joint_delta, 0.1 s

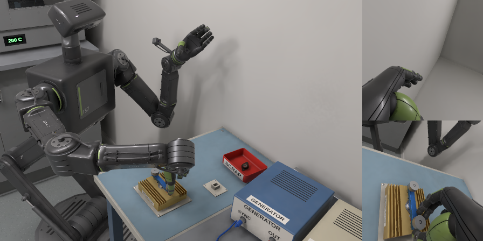R joints 93 32 -82 54 124 -102 -90, 533 -197 70, 0 0 -100, -49 87 1, 25, tips 15 26 124, 23 67 125, 7 66 125, -10 40 66, -22 40 59. L joints 35 15 2 138 32 -36 69, 419 145 392, 45 -83 33, -49 -53 -69, 96, tips 15 12 123, 21 -106 124, 4 -106 125, -13 -107 122, -28 -104 102. Torso joints 295. Base. Camera 861 -874 756, -35 78 -52, 90 44 5

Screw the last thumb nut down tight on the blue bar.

R501501502504494500502495t500503500i500497500m500497500r500500500l500500499 L500500500501500500500500t500500500i500500500m500500500r500500500 B500500500
